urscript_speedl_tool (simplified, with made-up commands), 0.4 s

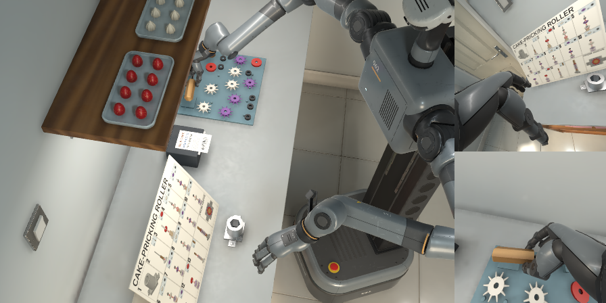R -119 1567 1360, 1 90 -43, -90 20 38, 12, tips 15 26 123, 25 65 124, 6 44 68, -13 40 59. L 150 1388 600, -1 100 -1, 96 1 28, 96, tips 17 13 122, 29 -106 123, 6 -107 125, -18 -107 121. Base. Camera 2437, 1 83 56, 100 -1 0

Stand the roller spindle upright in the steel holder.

right: speedl(in_tool([0.116, -0.083, -0.096, -0.16, -0.14, -0.31]), a=5)
right: rq_move(255)
right: set_thumb([0.003, 0.000, 0.002])
right: set_index([0.000, 0.000, 0.000])
right: set_middle([0.000, 0.003, -0.008])
right: set_ring([0.000, 0.003, -0.005])
left: speedl(in_tool([0.000, 0.000, 0.000, 0.00, 0.00, 0.00]), a=5)
left: rq_move(0)
left: set_thumb([0.000, 0.000, 0.000])
left: set_index([0.000, 0.000, 0.000])
left: set_middle([0.000, 0.000, 0.000])
left: set_ring([0.000, 0.000, 0.000])
set_base([0.000, 0.000, 0.000])
